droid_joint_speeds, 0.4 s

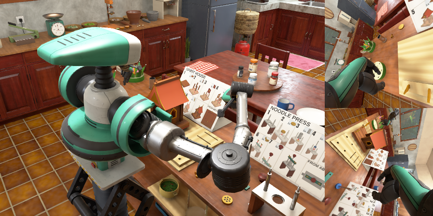R joints 136 87 -121 124 -77 49 123, 456 -254 412, 61 -11 -78, 17 99 0, 20, tips 15 22 124, 15 71 126, 7 43 74, -10 40 66, -22 39 60. L joints 14 62 0 94 31 -83 29, 456 575 238, -18 21 -96, -83 -55 4, 13, tips 15 -27 124, 15 -66 126, 6 -43 75, -10 -40 66, -21 -39 59. Torso joints 371. Base. Camera -404 -794 986, 56 66 -51, 76 -65 0

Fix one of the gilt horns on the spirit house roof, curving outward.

[0.00, 0.00, 0.00, 0.00, 0.00, 0.00, 0.00, 0.79, 0.000, 0.000, 0.000, 0.000, 0.000, 0.000, 0.000, 0.000, 0.000, 0.000, 0.000, 0.000, 0.000, 0.000, 0.000, 0.24, -0.25, -0.30, -0.18, -0.57, -0.54, 0.78, 0.87, 0.000, 0.000, 0.000, 0.000, 0.000, 0.000, 0.000, 0.000, 0.000, 0.000, 0.000, 0.000, 0.000, 0.000, 0.000, 0.000, 0.000, 0.000, 0.000]
